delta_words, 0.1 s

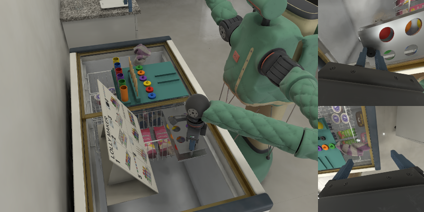R -188 633 1605, 0 100 0, -32 0 95, 110. L 136 842 700, 0 100 0, 24 0 97, 24. Base. Camera 906, 0 67 74, 100 0 0

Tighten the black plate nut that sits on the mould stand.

R right 0 L right 1 down 1 tipaway 0 close 24 B500500500
